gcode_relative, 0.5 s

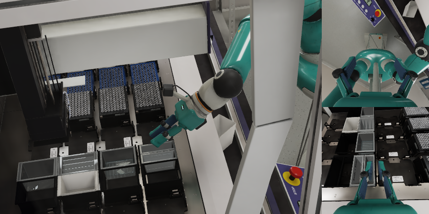R 790 -263 73, 56 -56 -61, -70 -71 0, 16. L 371 19 311, 0 0 -100, 0 -100 0, 96. Camera 1524 421 1014, -57 -51 -64, -61 79 -8

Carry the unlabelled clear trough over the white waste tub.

T1 G91 G1 X0.7 Y-0.1 Z-0.7 A0.0 B0.0 C0.0 S0.0
